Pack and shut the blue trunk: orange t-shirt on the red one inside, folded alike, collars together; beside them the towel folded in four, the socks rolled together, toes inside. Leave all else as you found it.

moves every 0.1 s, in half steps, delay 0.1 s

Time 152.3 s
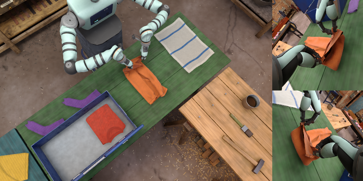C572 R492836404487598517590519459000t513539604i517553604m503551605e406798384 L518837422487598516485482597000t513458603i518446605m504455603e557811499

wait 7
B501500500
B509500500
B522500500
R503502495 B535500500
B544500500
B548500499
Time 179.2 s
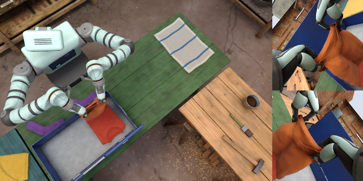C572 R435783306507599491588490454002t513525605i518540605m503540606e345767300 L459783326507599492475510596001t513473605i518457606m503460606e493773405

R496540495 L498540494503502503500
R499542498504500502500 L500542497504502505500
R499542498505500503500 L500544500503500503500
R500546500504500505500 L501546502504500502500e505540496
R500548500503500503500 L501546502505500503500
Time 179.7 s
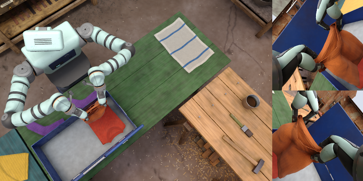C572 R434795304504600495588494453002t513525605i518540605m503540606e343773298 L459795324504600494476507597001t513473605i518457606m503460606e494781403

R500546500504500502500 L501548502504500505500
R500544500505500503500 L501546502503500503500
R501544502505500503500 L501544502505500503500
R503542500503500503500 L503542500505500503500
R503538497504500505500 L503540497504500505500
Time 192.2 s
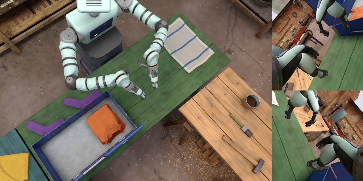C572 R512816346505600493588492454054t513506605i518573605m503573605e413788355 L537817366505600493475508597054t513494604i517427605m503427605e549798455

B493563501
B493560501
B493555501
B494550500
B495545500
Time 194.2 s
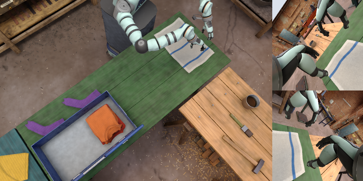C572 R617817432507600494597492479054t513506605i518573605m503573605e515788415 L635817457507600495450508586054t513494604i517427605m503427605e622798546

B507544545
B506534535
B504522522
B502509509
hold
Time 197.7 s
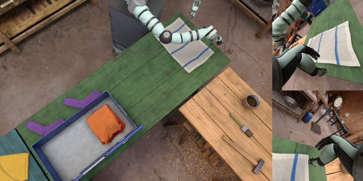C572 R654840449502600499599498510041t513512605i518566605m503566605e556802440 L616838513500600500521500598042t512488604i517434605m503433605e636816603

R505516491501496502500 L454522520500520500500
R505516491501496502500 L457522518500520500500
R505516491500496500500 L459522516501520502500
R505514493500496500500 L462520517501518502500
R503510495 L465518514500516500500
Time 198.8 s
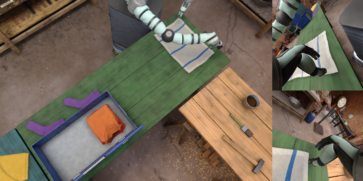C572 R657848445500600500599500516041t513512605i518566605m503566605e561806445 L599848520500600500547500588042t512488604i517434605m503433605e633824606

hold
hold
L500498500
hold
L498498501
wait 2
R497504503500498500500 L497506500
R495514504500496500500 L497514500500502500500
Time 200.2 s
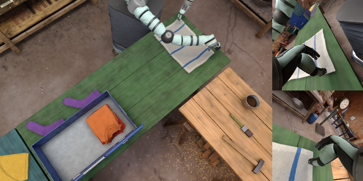C572 R656855446500600500598500521041t513512605i518566605m503566605e561809446 L599855520500600500550500587042t512488604i517434605m503433605e631830607

R495526504500496500500 L497528500500504500500
R497526503 L498526501
R497524503 L498524501
R497520503 L498522501
R497516500 L498516501
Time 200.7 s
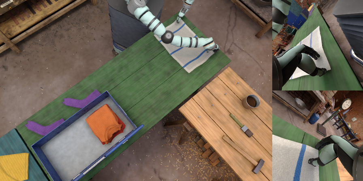C572 R656863446500600500597500523041t513512605i518566605m503566605e561814447 L599863520500600500551500586042t512488604i517434605m503433605e628835608

R496508501 L498508501
R497500503
Li501500500
hold
Rt500503500i500497500m500498501 Lt501497500i501503500m500503500
R496500501t500505500i500495500m500496501 L497502500t500495500i500505500m500505500
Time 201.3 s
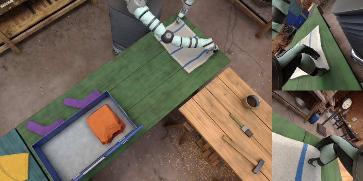C572 R656865446500600500597500523041t513512605i518566605m503566605e562815448 L599865520500600500551501586042t512488604i518434605m503433605e627837608

hold
R494500500t500505500i500495500m500495500 L499502498t500496500i500505500m500505500
Rt500505500i500495500m500495500 L499502498t500496500i500505500m500505500
R496500501t500505500i500495500m500495500 Li500505500
R494500502t500505500i500495500m500495500 L499502498t500497500i500505500m500505500
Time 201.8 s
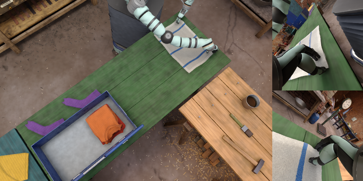C572 R655865446500600500597500523031t513516605i518559605m503560605e561815448 L598865519500600500551501586031t512483604i518439605m503439605e627837607

R494500502t500506500i500495500m500495500 Lt500496500i500505500m500505500
R494500500t500506500i500495500m500495500 L500502500i500505500m500505500
Rt500507500i500495500m500495500 L500502500t500496500i500505500m500505500
R496500501t500507499i500495500m500495500 L497502500t500496500i500506500m500505500
R496500501t500507499i500495500m500495500 L497502500t500496500i500506500m500505500
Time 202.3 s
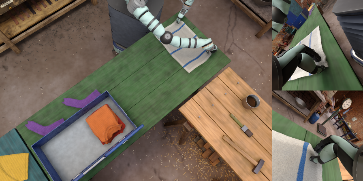C572 R654865446500600500597501523019t513521605i517552605m504553605e560815447 L598865518500600500551501586021t513478604i517444606m503445605e627837607

R496500501t500507499i500495500m500495500 Lt500496500i500506500m500505500
R494500500i500494500m500495500 L500502500t500496500i500507500m500505500
Rt500506500i500494500m500495500 L499504498t500496500i500507499m500505500
R496500501t499506500i500493499m500495500 Lt500496500i500508499m500505500
R496500501t499506500i500493498m500495500 L498504501t500495500i500504499m500506500
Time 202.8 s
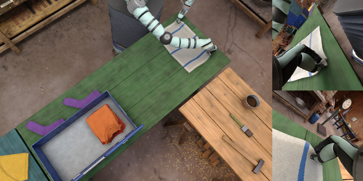C572 R653865445500600500597500523007t513526605i518545606m504546605e559815446 L597865518500600500551501586010t512474605i517452606m503451605e627837606

Rt499504499i500493498m500495500 Lt500495500i500501500m500505500
Rt500502499m500494500 Lt501494500m500506500
Rt500509498i499495499m500498499 Lt501493500m500501500
Rt501518495i498490496m500496497 Lt501492499
Rt502527491i498486494m501494496 Lt501492497i500505498m501504498
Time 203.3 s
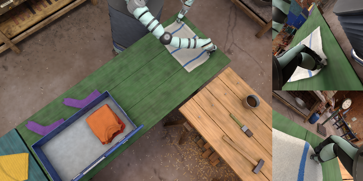C572 R653865445500600500597500523004t513525606i518542606m503541606e559815446 L597865518500600500551500586004t512471606i517453606m503455606e627837605

Rt502528489i498484493m501493496 L498504501t502484494i500511496m501508497
L498504501500500500500t503477490i499516493m501511495
Lt503476489i499516493
hold
Lt503476490
hold
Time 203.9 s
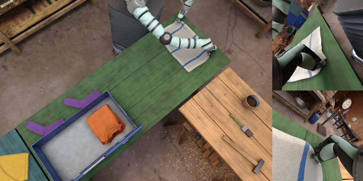C572 R653865445500600500597500523002t513527605i518542605m504542606e559815446 L597865518500600499551501586000t510469605i515456605m503456605e627837606

hold
R496484498503498495500 L497484500502502499500
R493466498506496492500 L496468498503504497500
R491458495506496492500t502527489m500492495 L492460496505504496500
R486458493507496489500 L488460495503504495500
R481462490507496489500 L484462493503504495500
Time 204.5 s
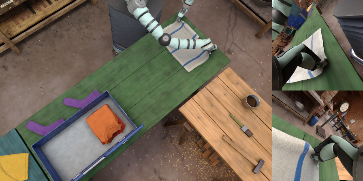C572 R653860445504600503597496525002t514527605i518542605m504542606e556815443 L597860517502600501553498585000t510469605i514455605m503457605e630832603

R480464488505494491500e480492483 L481464490503506497500
R478466487506494492500 L480466485503506497500e506480464
R476466484508496491500 L477468485505504496500e505480459
R473470481508496491500 L473470483505504496500
R472472479505496491500 L472470482502504496500
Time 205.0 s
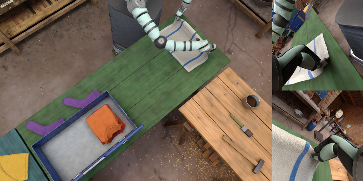C572 R648850441513599509595485529002t514528605i518542606m504543606e548813436 L592850514506600505557493582000t511469605i514455605m503457605e633825593

R469472479505496491500 L470474480502506496500
R468476477505494491500 L469476479503506497500
R467480476505494491500 L468478477503504497500
R465482474506496492500 L467482476503504497500
R464486473508496491500 L465486477505504496500
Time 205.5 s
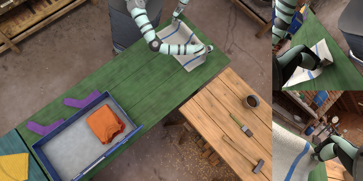C572 R640844435521597515592475532002t514528605i518543606m504543606e539814431 L584844507510599507560488579000t511469605i514456605m503457605e633818580

R463488474507496489500 L465488477503504495500
R463492474505496491500 L464492476502504496500
R465494474505494491500 L465494477503504497500
R465498474505494491500 L468498477503506497500e478500458
R465502474505496491500 L468500477503506497500
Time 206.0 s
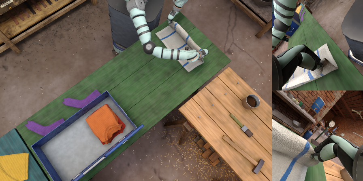C572 R631842427528593522588465534002t514528605i518543606m504543606e529817428 L575842500514598511563483576000t511469605i514456605m503457605e629812567

R467506476505496491500 L466504479503504497500
R468510477505496491500 L468508480502504496500
R469514479504496489500 L470512480502504496500
R470516480504496489500 L472514482503504497500
R475518482505496491500 L474518485503504497500
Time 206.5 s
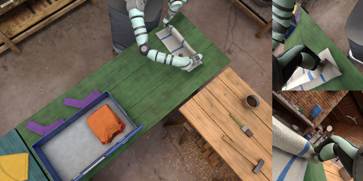C572 R622845420536589527582456535002t514528605i518543606m504543606e522822428 L566844493518597514566478572000t511469605i514456605m503457605e622811556

R477520485505496491500 L477520485503506497500
R478524487505496491500 L480522488503506497500
R483524489504496489500 L484524490503504497500
R486526493504496489500 L485526492503504497500
R489528493505496491500 L488530495503504497500
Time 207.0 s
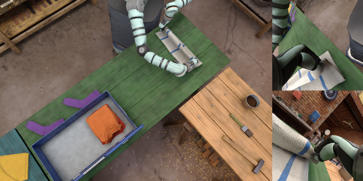C572 R616852415543584533576446536002t514528605i518543606m504543606e520828430 L561851489521596517569473568000t511469605i514456605m503457605e616813550

R492530496505496491500e521526519 L492530496503504497500
R494528500502498490500e524526519 L494528500503504497500
R496516501500498494500e519514513 L497518503
hold
hold
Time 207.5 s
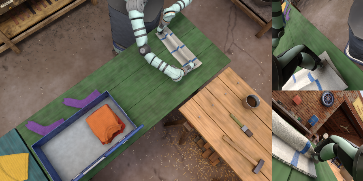C572 R614859414549579537570439536002t514528605i518543606m504543606e523834434 L559858487524595519570469564000t511469605i514456605m503457605e613817548

hold
R500496503
hold
R501494504 L502492506
R504486505 L513480515
R506480508 L522468523e521490516
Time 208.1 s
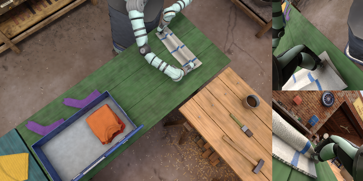C572 R615859414549579537570439536002t514528605i518543606m504543606e523834434 L559858488524595519570470564000t511469605i514456605m503457605e613817548

R509478511 L526462525
R508478509 L526464525
R506480508 L523468525
R505484506 L519474523
R504486505 L515480518
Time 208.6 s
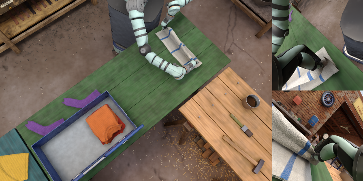C572 R617855416549579537570439537002t514528605i518543606m504543606e523833434 L567849494524595518570470564000t511469605i514456605m503457605e620812553

L509488514
R498496501
R497500500 L495502504
R496506498 L490514501
R495510497 L485524497
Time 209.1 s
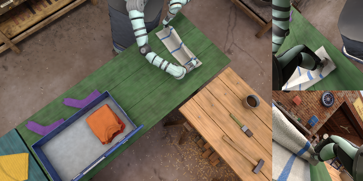C572 R617854416549579537570439537002t514528605i519543606m504543606e524833433 L568848495524595518570470564000t511469605i514456605m503457605e622810555

R492514496 L481532493
R491514495 L478536490
R491516495 L477534488
R492512496 L479530491e478530490
R496504498 L487516497
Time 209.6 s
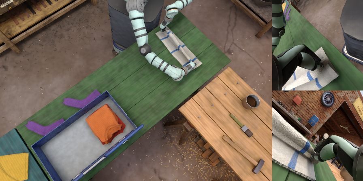C572 R616859414549579537570439537002t514528605i519543606m504543606e524834434 L563857492524595519570469564000t511469605i514456605m503457605e618816553

R497500500 L494504502
hold
hold
R502486506 L501488507498500501500
R506478508 L506476510495498504500
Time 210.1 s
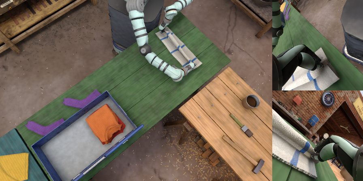C572 R615860414549579537570439536002t514528605i519543606m504543606e524834434 L563859492524595518570470564000t511469605i514456605m503457605e616819552

R509474511 L512472514494498505500
R510474512 L513470515494498508500
R512474511 L517468517494496508500
R513472513 L518470519494496508500
R512474514498502501500 L520472520492496509500
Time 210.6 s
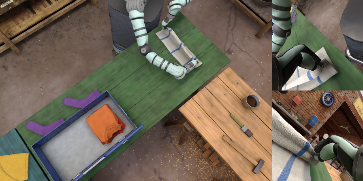C572 R619854417549579537571439537002t514528605i519543606m504543606e524833434 L567851495518597513570478568000t511469605i514456605m503457605e622817557

R513476515497502505500 L524474522492496509500
R514476514495502507500 L525476523493496511500
R513478513494502508500 L525480523493496511500
R513480513495502509500 L526482525492494509500e515520542
R512482511495502509500 L525484526492494509500e512520545
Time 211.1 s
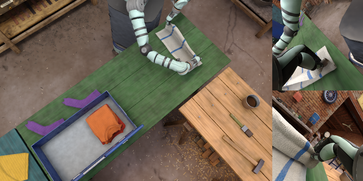C572 R622849420544583533575445538002t514528605i519543606m504543606e525830432 L574845500509599506569490571000t511469605i514456605m503457606e628818568

R512484511494502508500 L523488525494494508500e510516544
R509486511494502508500 L525490523494494508500
R508488509495502507500 L522494523495496507500
R508490506497502505500 L518494521497496505500
L509496514
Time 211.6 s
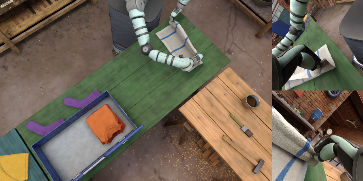C572 R625846423538588529579453539002t514528605i519543606m504543606e526827431 L580843505502600500566499575000t511469605i514455605m503456606e631822580

R500496500498500501500
hold
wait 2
L498498504
hold
hold
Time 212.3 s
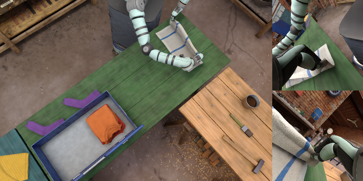C572 R626846423537588529580454539002t514528605i519543606m504543606e527826431 L581843506501600500566500576001t511469605i514455605m503455606e631823582

R496496498500500497500 L492498499502500499500
R495498497502500496500 L484500493503502497500
R493500495503498495500 L478502490506504495500
R489502493504498492500 L474504488506504492500
R488506492505500491500 L473506486506504492500
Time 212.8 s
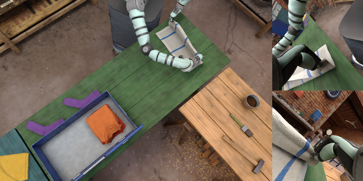C572 R625846422540586531578450539002t514528605i519543606m504543606e527827431 L578843504504600503567495574001t511469605i514455605m503455606e631821578

R488508492505500491500 L472510485508504491500
R488510492505498491500 L472512485508504491500
R488512492507498489500 L472514485508504491500
R488514492505498491500 L472516485508506491500
R487516490504498492500 L472520485508506491500
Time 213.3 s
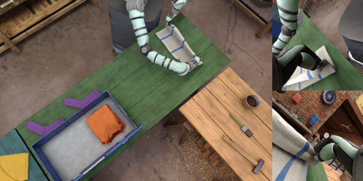C572 R622850419547581536572441537002t514528605i519543606m504543606e525831433 L572847499513599510569484570000t511469605i514456605m503456606e627817567

R488518492 L473522486508504491500
R488518492 L475526489506502492500e476510468
R488520492 L478526490506502492500
R489522493 L479528491505504493500
R489520493 L482526491505504493500
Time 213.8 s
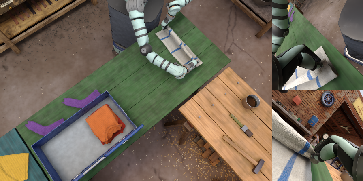C572 R619856417549579537570439536002t515528605i519543606m504543606e525834434 L566854495521596516570473566000t511469605i514456605m503456606e621817557

R489518493 L485524494505502496500
R492512496 L487514497503502497500
hold
hold
R498496501 L495498504
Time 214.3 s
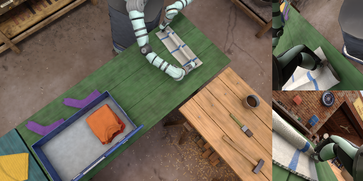C572 R617860416549579537570439536002t515528605i519543606m504543606e525835435 L564859493525595519571469564000t511469605i514456605m503457606e618818553

R497496500t500521492i498488495m500495497 L494500502t503481492i503511495m501505497
R496496498t499507497i499501499m499505499 L493500501t502495497i503500499m501496499
Rt498496499i499510499m499512499 L493500501t501507499i502490500m501488499
R497498500t498493499i499513499m499513499 Lt501509500i500487501m500488500
R497498500t498491500i499513499m500511500 L496500501t501510500i500487500m500489500
R496496501i500507500m500505501 L497500500t500506500i501494500m500495500
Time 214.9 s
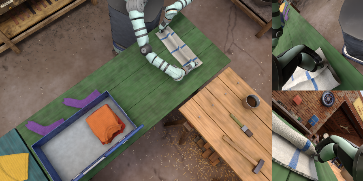C572 R617860415549579537570439536012t513527604i518551605m503552605e525835435 L563859493525595519571469564012t512473604i517449605m504447605e617819553

R496496501t500498500i500501500 L496500498t500502500m500499500
R496498501m500499500 L489498496497498503500i500501500
R496498501 L484498493495500504500
R490496498497500505500 L482498491495500507500
R485496492493502511500 L482498491495500507500
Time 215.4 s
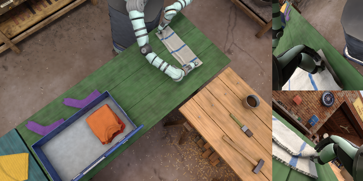C572 R616860414549579537570439536022t513522604i517557605m503557605e525835435 L561860491523596517571471565023t513478604i518443605m503443605e616820552

R484496490492502512500e491480486 L482498491494500505500
R484494490490502513500 L482498491494500505500
R484494490489500512500 L482498491497500505500
R484496490492500512500 L482498491497500505500
R484496490492502512500 L482498491495500507500
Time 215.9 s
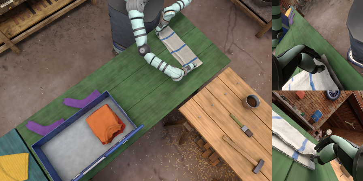C572 R612861411540586530577450540022t513522604i517557605m503557605e521831432 L556860488517598513572478566023t513478604i517443605m503443605e613823551

R484494490492502512500 L482498491494500505500
R484494490492500512500 L482498491494500505500
R485496492491500511500 L482498491495500507500
R487496490491502511500 L482498491495500507500
R485496492492502512500 L481498493495500507500e485518497
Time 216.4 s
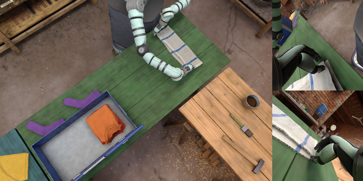C572 R607861407531592523582462543022t513522604i517557605m503557605e519827430 L551860485512599509573485566023t513478604i517443605m503443605e610826550

R484496490490500513500 L482498491494500505500e483518499
R484494490492500512500 L482496491494500505500
R484496490492502512500 L486488493495496507500
R487496490492502512500 L493482495495494507500
R491488495492502509500 L495478497494494505500
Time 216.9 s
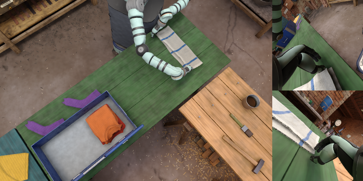C572 R603861403520597515587476544022t513522604i517557605m503557605e518823428 L546860482506600505573493568023t513478604i517443605m503443605e607829549

R493482498494504508500 L495478497494492505500
R492480499495506507500 L493478495495492507500
R493480501497506505500 L496476498497490505500
R494480500495506507500 L514474507497484503500
R494480500495506507500 L531474516498476501500
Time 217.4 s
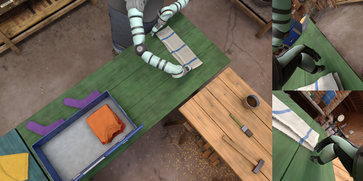C572 R601858401513599509590485541022t513522604i517557605m503557605e515819426 L545854480500600501568499574023t513478604i517443605m503443605e607828549

R494480500495506507500 L541474521500472500500
R494478502495506507500 L541472521500472500500
R487476519497512505500 L539472519500472500500
R478472536498520504500 L539472519500472500500
R475470545498522504500 L539472519500472500500e525486521
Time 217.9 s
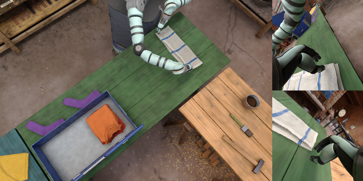C572 R599853402507600504594492535022t513522604i517557605m503557605e511815425 L555848484500600500547500588023t513478604i517443605m503443605e616825555

R475470547500522506500 L538474520502474499500e523488518
R476472546500522506500 L524482513502484499500e513490510
R478472545498522504500 Le504496502
R476472546498522504500
R476474543500520506500
